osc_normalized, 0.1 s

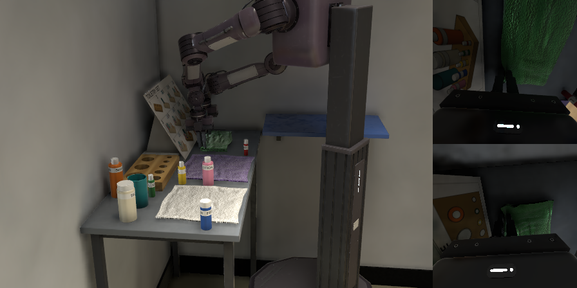R 580 -78 18, -6 -9 -99, -87 -49 10, 6. L 481 84 18, -9 -5 -100, -87 -49 10, 7. Base. Camera -766 1599 688, 58 -75 -32, -80 -61 -2

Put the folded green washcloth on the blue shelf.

[0.000, 0.000, 0.000, 0.000, 0.000, 0.000, 1.00, 0.000, 0.000, 0.000, 0.000, 0.000, 0.000, 0.89, 0.000, 0.000, 0.000]
